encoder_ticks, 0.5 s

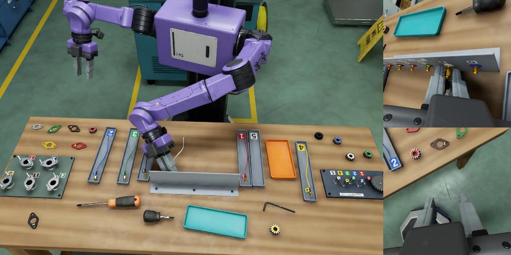R joints 129 86 82 128 -43 -119 83, 419 -331 153, 37 0 -93, 0 -100 0, 38. L joints 108 3 61 70 -71 -116 107, 640 105 37, 47 63 -61, 24 -76 -60, 15. Torso joints 565. Base. Camera 1128 357 950, -59 -22 -78, -34 94 0
3514,3022,2986,3505,1562,690,2996,38,3279,2080,2744,2849,1243,724,3262,15,565,0,0,2048

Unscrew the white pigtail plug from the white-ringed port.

3514,3022,2987,3505,1562,690,2995,38,3262,2006,2707,2769,1290,631,3232,3,565,0,0,2048
